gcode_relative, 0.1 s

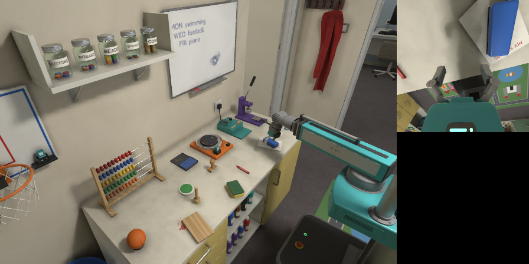R 567 -111 88, 21 -1 -98, -29 -96 -6, 63. Camera 60 1060 955, 58 -61 -54, -74 -67 -4

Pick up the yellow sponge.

G91 G1 X3.9 Y22.0 Z0.5 A-0.3 B-0.4 C-0.6 S69.7
